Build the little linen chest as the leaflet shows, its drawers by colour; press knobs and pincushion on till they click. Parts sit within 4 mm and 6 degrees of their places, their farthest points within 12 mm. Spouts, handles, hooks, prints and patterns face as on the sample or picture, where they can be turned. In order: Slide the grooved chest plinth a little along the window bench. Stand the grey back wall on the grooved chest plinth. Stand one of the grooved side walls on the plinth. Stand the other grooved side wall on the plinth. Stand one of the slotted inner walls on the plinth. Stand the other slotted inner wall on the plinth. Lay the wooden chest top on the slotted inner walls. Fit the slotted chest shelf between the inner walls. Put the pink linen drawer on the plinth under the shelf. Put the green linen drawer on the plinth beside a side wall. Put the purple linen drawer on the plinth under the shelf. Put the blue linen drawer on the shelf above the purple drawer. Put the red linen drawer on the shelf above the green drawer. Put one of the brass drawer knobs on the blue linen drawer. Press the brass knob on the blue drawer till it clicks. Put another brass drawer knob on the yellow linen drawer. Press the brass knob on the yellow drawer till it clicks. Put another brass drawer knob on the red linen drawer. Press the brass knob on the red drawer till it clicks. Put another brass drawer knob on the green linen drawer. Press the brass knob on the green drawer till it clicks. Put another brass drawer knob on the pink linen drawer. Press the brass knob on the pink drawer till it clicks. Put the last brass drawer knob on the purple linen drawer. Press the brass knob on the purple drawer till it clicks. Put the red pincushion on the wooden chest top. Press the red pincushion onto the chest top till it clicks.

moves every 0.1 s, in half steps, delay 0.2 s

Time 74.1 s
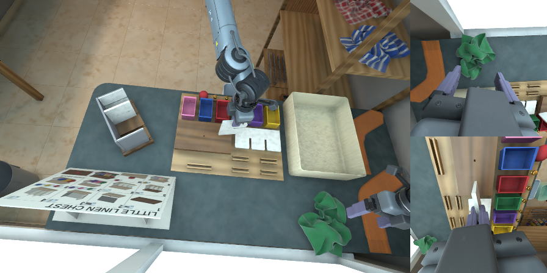C567 R532658335501600499486501599007e506571413 L627646252492597476404500529080e666568342

R379498529501484501500e469478515
R379500523500484500500e456478506
R377502519500484500500e448478500
R377502516501484501500e446478493
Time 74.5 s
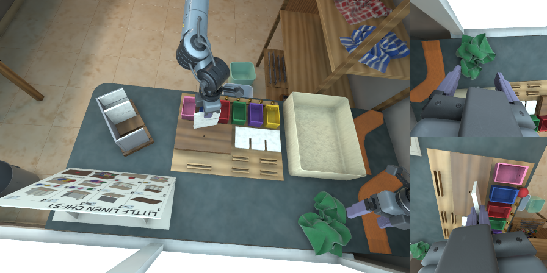C567 R502657342501600499473501596007e499566417 L627646252492597476404500529080e666567342

R377502514501486501500e446476487
R377504508500486500500
R377506502500484500500
R377508497500484500500
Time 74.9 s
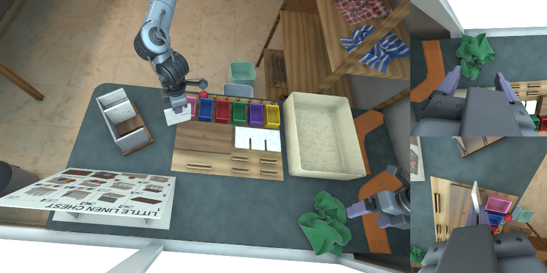C567 R478658344501600500464500593007e487561415 L627646252492597476404500529080e666567342

R378512489500486500500
R381516484501486501500
R390520476500488503500
R404524473499492501500
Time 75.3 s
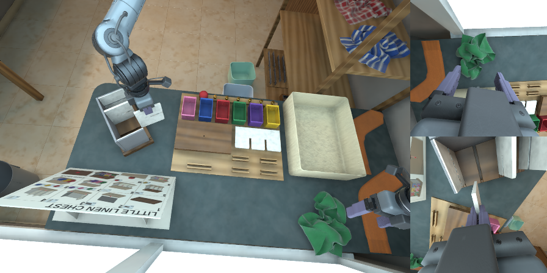C567 R448661341501600500452500588007e478560404 L627646252492597476404500529080e666567342

R436526478500496500500
R468524484
R488516492
R497508497
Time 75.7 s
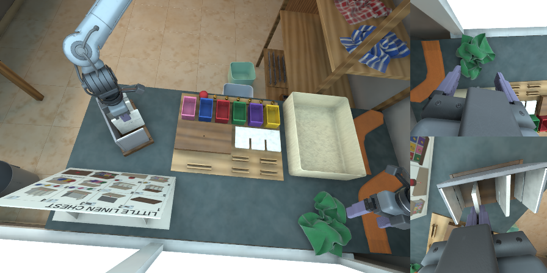C567 R436667337501600500449500586007e474561391 L627646252492597476404500529080e666567342

R497502500
hold
hold
hold
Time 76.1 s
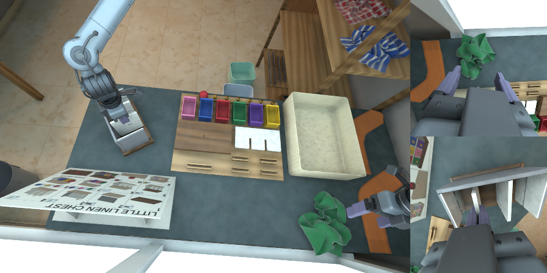C567 R435667337501600500449500586007e473562390 L627646252492597476404500529080e666567342

hold
R497504500499498501500
R496510499
R496514499
R497516497
R499514499
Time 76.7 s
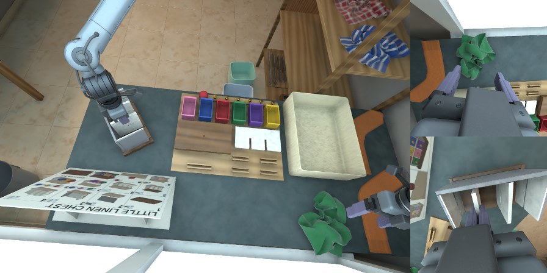C567 R435669337500600500449500586007e474562389 L627646252492597476404500529080e666567342

R500514500
R506516503
R509518505503498500500
R510518507
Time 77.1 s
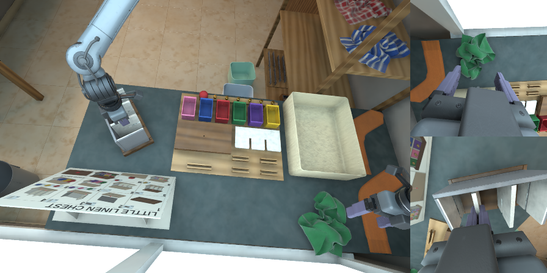C567 R434671336500600500449500586007e474563387 L626646252492597476404500529080e666567342

hold
R510516507500500500500
hold
R511516505500500500525
hold
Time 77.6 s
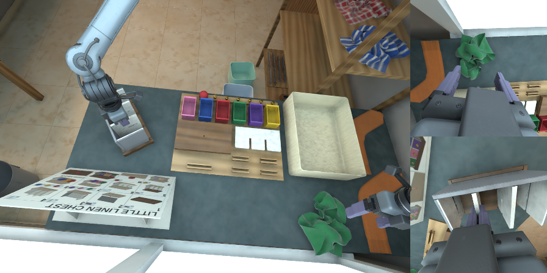C567 R434672336500600500449500586007e474563387 L626646252492597476404500529080e666567342

hold
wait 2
R506508503
hold
hold
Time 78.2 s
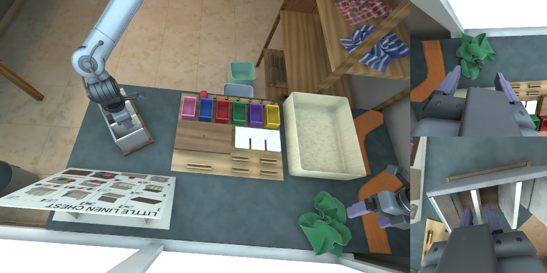C567 R436674337501600500448500586032e475563387 L627646252493597476404500529080e666567342

R500498500 L500498500
R496482499 L494484500
R494462497 L487464502499500501500
R494444497500498500500 L476436502497498506500
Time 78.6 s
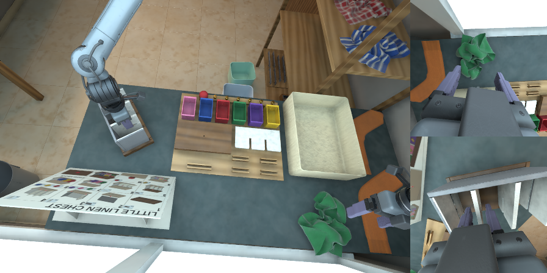C567 R436672337500600500448500586032e474563388 L626644252492597476404500529080e665567342

R501436493 L472418504497498509500
R519444488497494503500 L473424502497498509500
R542458485494490503500 L476440502497498506500e418530488
R565466481493488502500 L485456505499500504500e452526472
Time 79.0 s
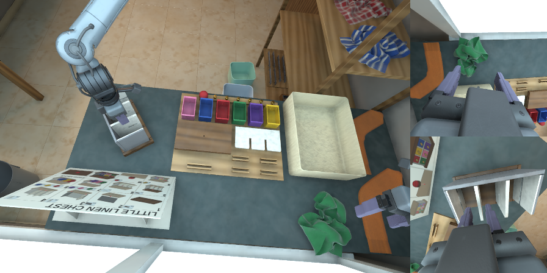C567 R436659335499600499446500584032e473560394 L621629252487596474404495528080e650571347

R584468472492482503500 L490480502e488512481
R598470469490478505500 L492498500e510500495
R608476470489478503500 Le508500500
R608478467487478502500
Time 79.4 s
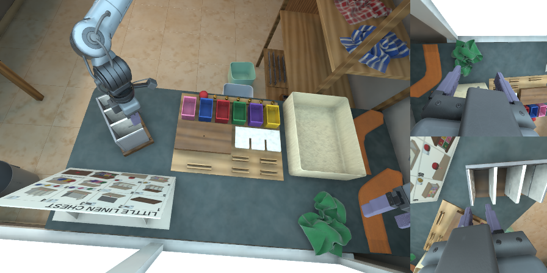C567 R457651329496600492434504575032e476559404 L618623253486595473404494528080e645573344

R609478466487476502500
R608480467487476502500e518504519
R609484468487478502500
R607486469487478502500
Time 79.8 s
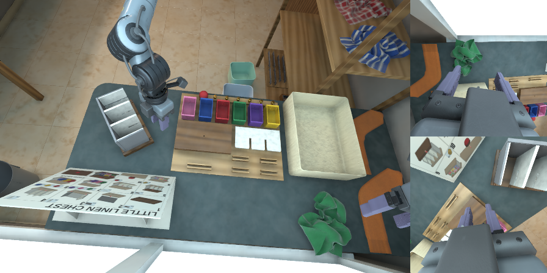C567 R481646322497598482422509562032e481560409 L618623253486595473404494528080e645574344

R601490472489480500500
R581498478492486500500
R550510484496492499500
R527514492
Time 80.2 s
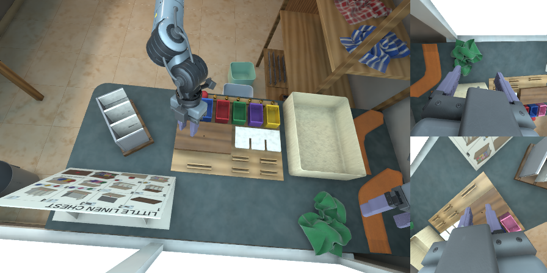C567 R501645316499597474415513550032e487563411 L618623253486595473404494528080e645574344

R510508495
hold
hold
hold
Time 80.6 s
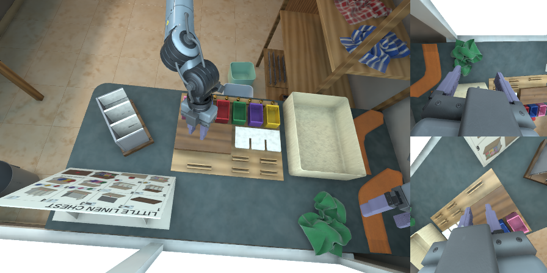C567 R503647316500597474414513550032e488565410 L618623253486595473404493528080e645574344

hold
B500498500
B498493501
B495484502
L499502504 B492474502
B490465503
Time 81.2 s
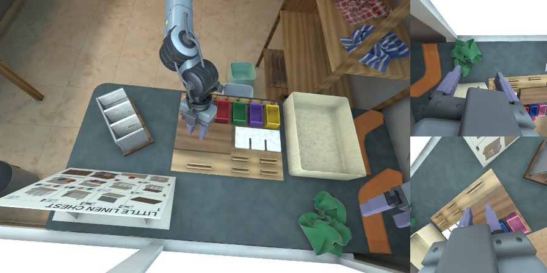C567 R502647317500597474414513550032e486565412 L617623254486595473404494528080e643574346

R497500503 B488458504
B486451504
B485445505
B484441506
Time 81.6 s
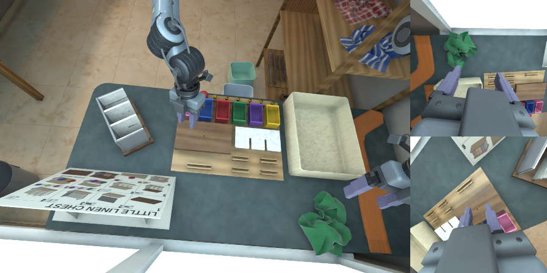C567 R491647329500597474414513549032e473565426 L607623268486595473404493527080e631574362

B483438506
B482436506
B482435506
B482437505
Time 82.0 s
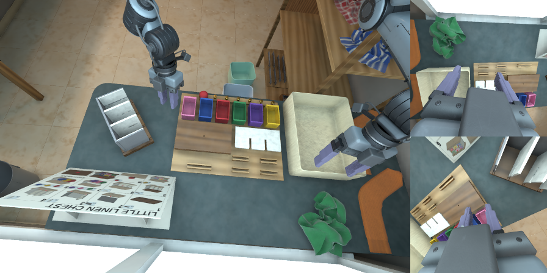C567 R471647351501597474413513547032e453565445 L588623292487595473403493525080e612574384

B483440505
B484443505
B486448505
B487455504
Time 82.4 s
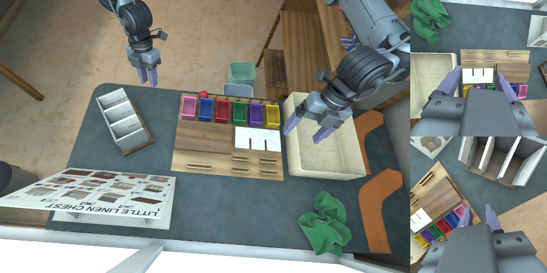C567 R455647369501597474412513546032e433565464 L572623312487595473403493524080e593574406

B489463504
B492471503
B495480502
B497489501
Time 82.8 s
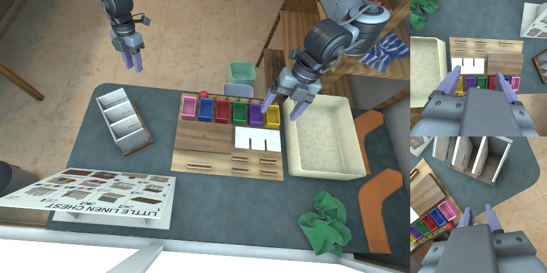C567 R441647383501597474412513545032e420565476 L559623328487595473403493522080e581574420

hold
hold
hold
hold
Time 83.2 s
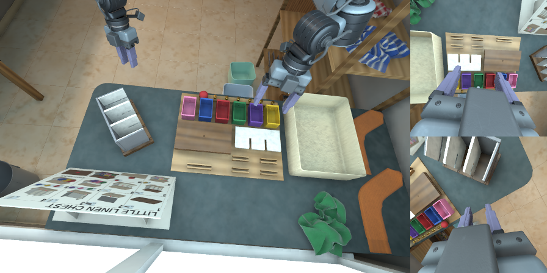C567 R439647385502597474411513544032e418565478 L557623330487595472403494522080e579574422

hold
R500502500 L500502500
R500512500e500512500 L500512500e500512500
R500526500e500526500 L500526500e499528499
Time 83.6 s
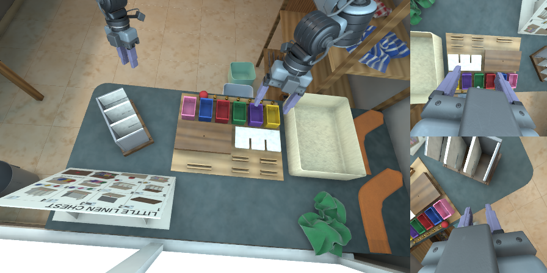C567 R439647385501597474411513545032e418565478 L557623329487595473403493522080e580573422

R500538500e500538500 L500538500e501536501
R500546500e500542500 L500548500e514532511
R500550500e501542499 L499550501e519532512
R500546500e500542500 L501546501e513534510
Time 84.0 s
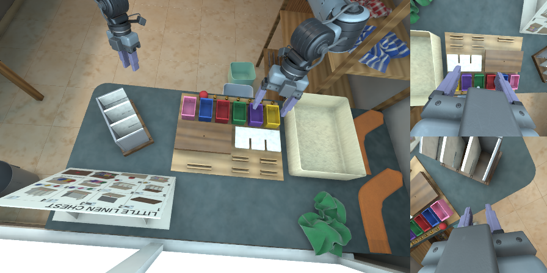C567 R439655385501597474411513544032e418572478 L557631329487595473403493522080e581580423

R500540500e500540500 L500542500e503538503
R500540500e500540500 L500540500e499540501
R500538500e500540500 L500538500e500540500
R500538500e500540500 L500538500e499542499
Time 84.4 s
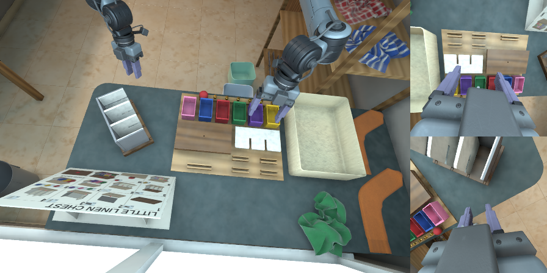C567 R439665385501597474411513545032e418581478 L557641330487595473403493522080e582588424

R500540500e500540500 L500540500e499542499
R500542500e500540500 L500542500e501540501
R500540500e500540500 L500540500e500540500
R500536500e500540500 L501536501e497540500
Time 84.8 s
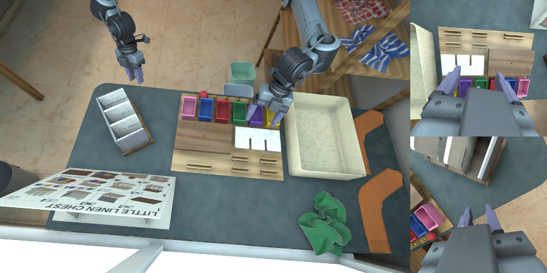C567 R439673385501597474411513545032e418590478 L557649329487595473403493522080e582597424

R500530500e499538501 L500530500e486548492
R500520500e499530501 L500520500e476544485
Le484522491
hold
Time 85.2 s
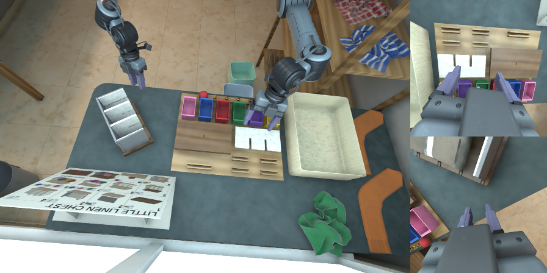C567 R439680385502597474411513544032e418598478 L558657330487595472403494522080e580607422

R501500501 L500500500
hold
hold
R511500488500498500540 L484512499499500501500
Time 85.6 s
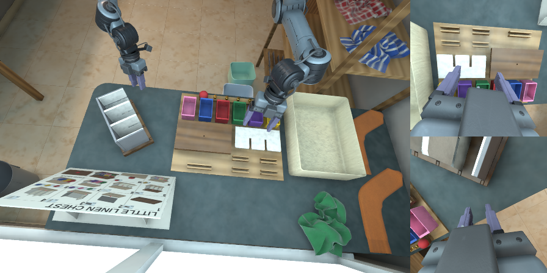C567 R439680385501597474411513545032e418598478 L557657330487595473403493522080e579607422

R523500475499498499540 L472524501497500506500
R536500465497494500540 L463534507496498510500
R541498459494490500540 L452538504493496513500
R544496453493488499540 L445542506492496514500
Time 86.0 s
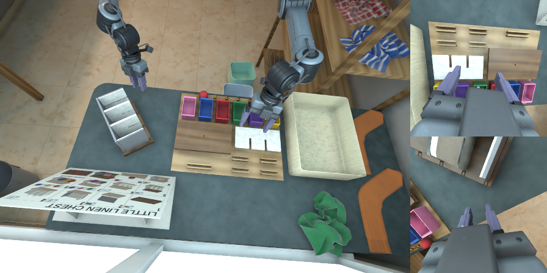C567 R442680381502596474411514543032e421601475 L553660330485595472403491522080e590602426

R552496448490486499540 L438548508491496516500
R569492430487480499500 L429562508488496519500
R581492417487476496500 L437564506488496519500
R585490413487474496500e522526427 L459552503492498512500
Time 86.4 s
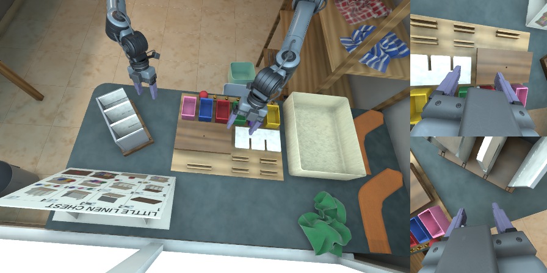C567 R456679368507594467406517530072e424607467 L538673331473590464404479520080e595600427

R588492412486474495500e520522426 L480534501496498507500
R587494414486474495500 L494516500
R585496418486474495500
R578500423489478495500
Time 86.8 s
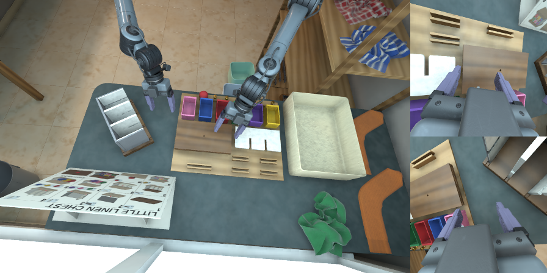C567 R475678349517590460403522509080e430612450 L532681331469586460405474519080e592601426

R562510440491484495500
R538518462494492497500
R518518484499496499500
R507510496
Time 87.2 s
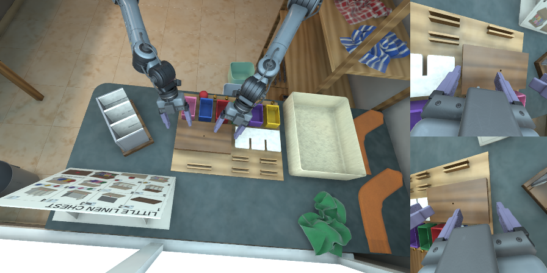C567 R489680335525586456403525495080e437614437 L533681331469586460405474519080e592601427

hold
R499500501
hold
hold
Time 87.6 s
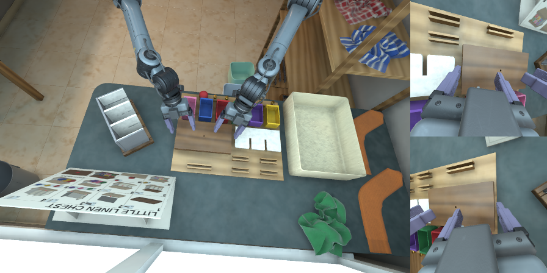C567 R490681335526586457404526494080e437614436 L532681331468586460405474519080e592601426

hold
R501514501 L500516500
R503530500 L499530499
R506534500499502501500 L497534500500502500500
R506530500 L497530500
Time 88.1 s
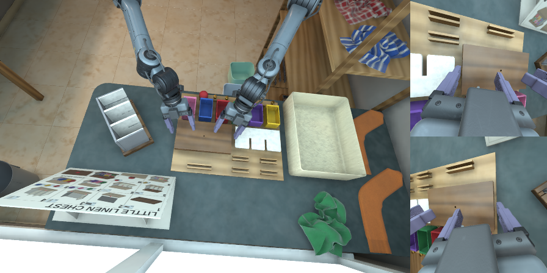C567 R490684335526586457404526494080e438614436 L532684331468586460405474519080e592602425

R516518504500498497500 L487518502499502501500
R524506504500496494500 L476504505499504504500
R527500506500496494500 L472498506500504506500
R537500507498494493500 L465494508500506508500
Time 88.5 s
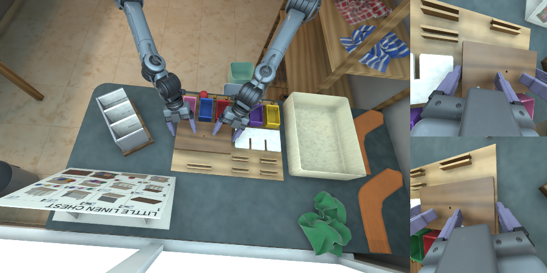C567 R492688335526586456404526494082e439614435 L531688331468586460406474520082e591603424

R536490509500492492500e503500497 L462484508
R534474507 L465468508
R533452503498494490500 L466450501499508510500
R531436502498498490500 L465438497499512510500
